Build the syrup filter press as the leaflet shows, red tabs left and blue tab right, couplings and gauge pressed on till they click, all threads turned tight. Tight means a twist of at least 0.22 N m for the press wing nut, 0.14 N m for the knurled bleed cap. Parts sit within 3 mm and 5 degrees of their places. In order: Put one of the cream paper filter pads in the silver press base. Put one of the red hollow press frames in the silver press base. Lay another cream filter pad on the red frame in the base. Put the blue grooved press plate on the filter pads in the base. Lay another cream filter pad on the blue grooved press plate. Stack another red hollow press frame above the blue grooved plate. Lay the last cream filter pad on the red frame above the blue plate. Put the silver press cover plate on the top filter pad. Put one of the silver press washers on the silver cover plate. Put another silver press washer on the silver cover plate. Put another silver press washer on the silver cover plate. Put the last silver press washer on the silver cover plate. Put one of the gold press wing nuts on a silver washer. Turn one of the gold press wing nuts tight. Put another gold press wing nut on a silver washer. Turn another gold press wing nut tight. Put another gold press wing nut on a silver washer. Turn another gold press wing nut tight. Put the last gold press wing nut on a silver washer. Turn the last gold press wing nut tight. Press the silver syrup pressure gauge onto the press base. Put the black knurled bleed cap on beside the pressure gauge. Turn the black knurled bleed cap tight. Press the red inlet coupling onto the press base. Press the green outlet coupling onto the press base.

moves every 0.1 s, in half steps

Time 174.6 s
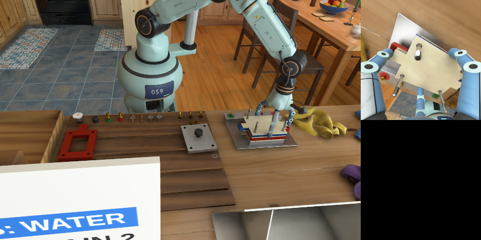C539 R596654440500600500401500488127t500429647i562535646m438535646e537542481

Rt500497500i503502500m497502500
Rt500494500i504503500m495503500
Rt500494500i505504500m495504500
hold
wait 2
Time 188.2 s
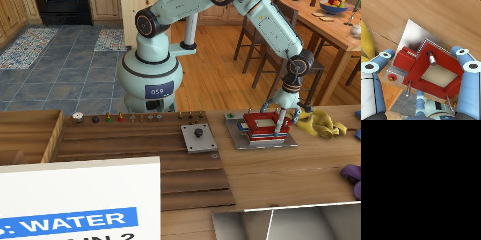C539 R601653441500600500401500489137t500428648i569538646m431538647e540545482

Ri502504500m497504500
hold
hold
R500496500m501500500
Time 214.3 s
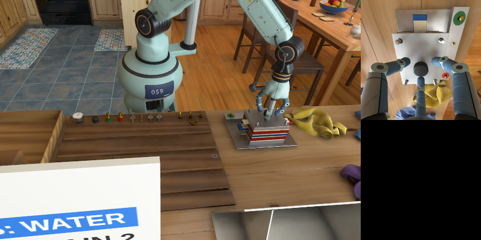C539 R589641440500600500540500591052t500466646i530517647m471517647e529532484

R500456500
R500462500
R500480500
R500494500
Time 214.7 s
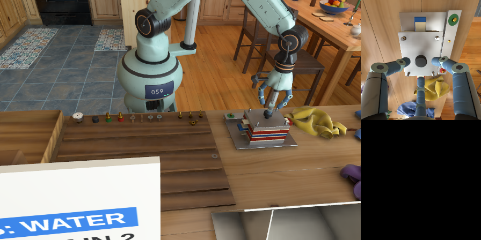C539 R589633440500600500540500591052t500466646i530517647m471517647e527529485

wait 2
Rt500497501i502501501m498501501
Rt500486504i512507503m488507503
Rt500469504i526515503m473515503
Rt500462501i535520500m464520500
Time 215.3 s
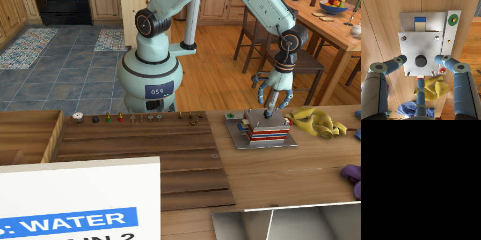C539 R589633440500600500540500591079t500451650i541524650m459524650e527529485

Rt500466497i530517497m470517497
Rt500481496
Rt500492497
hold
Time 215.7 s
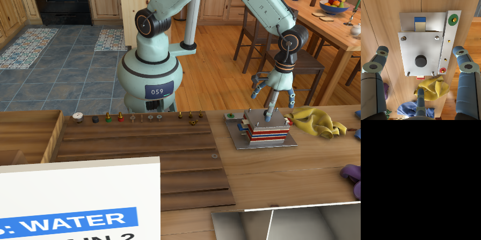C539 R589633440500600500540500591142t500419647i570540647m430540647e527529485

hold
R481500489500514500500t500512500i490495499m510495499
R462498478500528500500t500513500
R447498467500538500500t500511499i491495499m509495499
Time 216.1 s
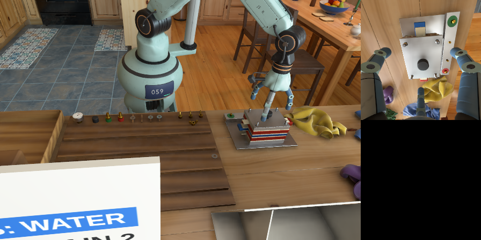C539 R585633437500600500550500587128t500428647i562536647m438536647e525527484

R442498464500542500500t500507499i491495499m509495499
R438500463502546501500t500505500i490494500m510494500
R438500463502546501500t500505500i490494500m511494500
R439502461499544502500t500506500i489493500m511493500
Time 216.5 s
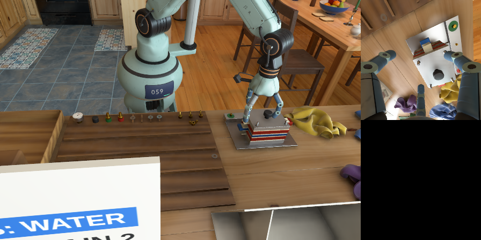C539 R571633429501600501576499565106t500436647i552530646m449530646e519525481

R436504462499546502500t500507500i489494500m511494500
R438510463500546500500t500508500i489494500m510494499
R441516462500544500500t500508500i490494495m510494495
R444528465499540502500t500509500i490494491m510494491
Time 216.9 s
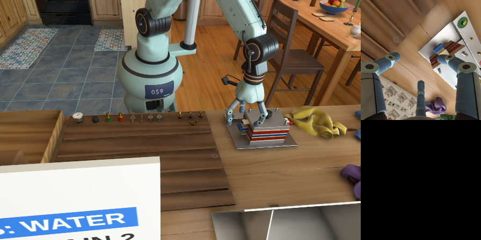C539 R558635421501600500593499536080t500445647i538523646m462522645e513524478

R451538469500536503500t500509500i488493487m512493488
R455548473500534500500t500511497i490494491m510494491
R459554475500530500500t500512493i490494495m510494495
R460556476499528502500t500512489i491495498m509495498
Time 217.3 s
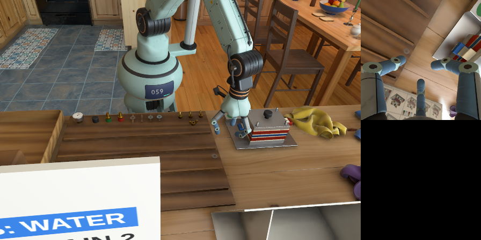C539 R547645415500600501599500510050t500459644i525515633m475515633e511528472

R461554475499528502500t500512489i495497499m505497499
R462556478500528500500t500510493i495497500m505497500
R465558480500526500500t500508497
R476548485498516499500t500506499i497498500m503498500
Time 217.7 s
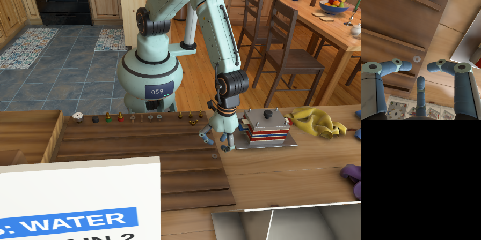C539 R539658410500600501599500489031t500472633i519511633m482511633e510535465

R489536492498508499500t500505500
R496520499499504502500t500504500
Rt500503499i498499499m502499499
R500500500500500500500t500506497i493496496m507496496
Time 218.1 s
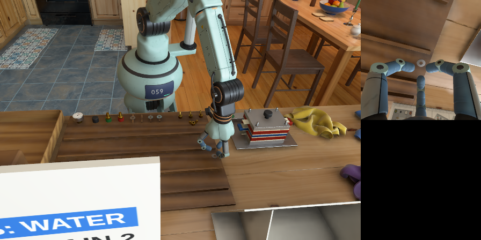C539 R538663409500600500599500485025t500478633i517510633m483510633e510538463

Rt500502499i498499499m502499499
Rt500504498i495497497m505497497
Rt500500502i504502502m496502502
hold
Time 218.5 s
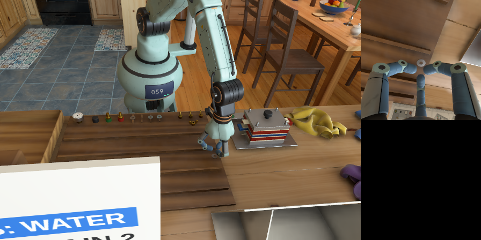C539 R538663409500600500599500485017t500482632i514508631m486508631e510538463

hold
hold
R500518500
R502534501
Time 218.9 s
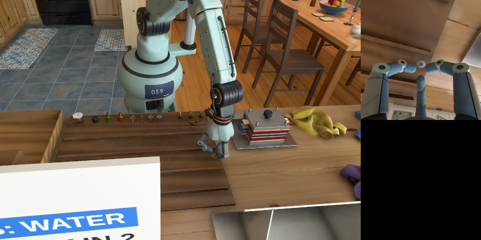C539 R538665409500600500599500485022t500481633i517509632m483509632e510539462

R502536501
R500528500
R499520502
R500512500
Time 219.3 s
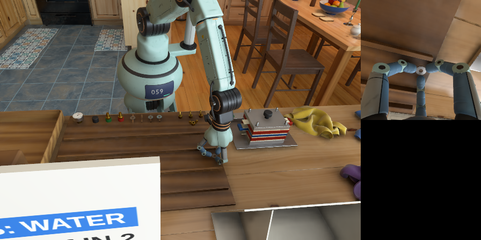C539 R538670409500600500599500485022t500481632i517509632m483509632e511543460

hold
hold
R500506500t500505501i496498501m504498501
hold
hold
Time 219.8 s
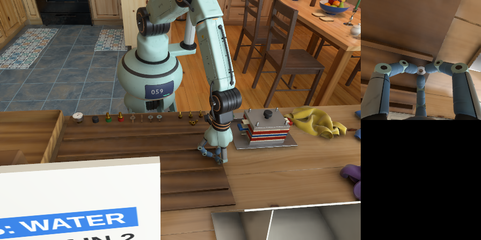C539 R538670409500600500599500485016t500485632i514508632m486508632e511543460

hold
Rt500501499i497499498m503499498
Rt500502498i495497497m505497497
hold
R500498500
R499486502i495498497
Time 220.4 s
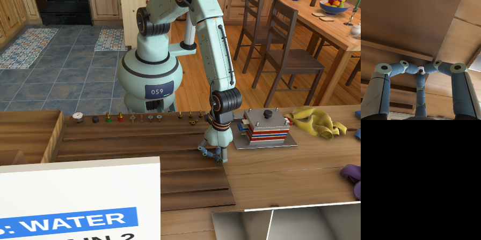C539 R538670409500600500599500485016t500485632i514508633m486507633e511542460

R502460501
R505438506
R523426526
R541422546
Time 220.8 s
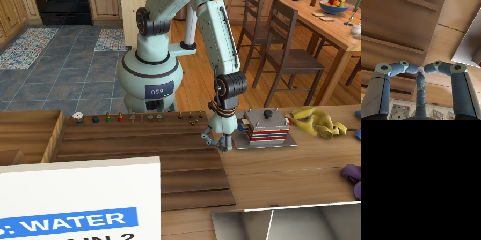C539 R541656413500600500599500485016t500485632i514508632m486507633e510534466

R554424558
R559426565
R562432569
R563438570
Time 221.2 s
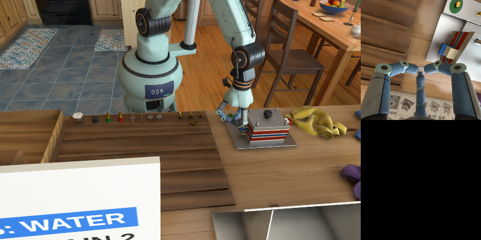C539 R554640427500600499599500485016t500485632i514508632m486507633e512523478

R566448572
R570460575
R565478571
R556494562i497497497m505498496
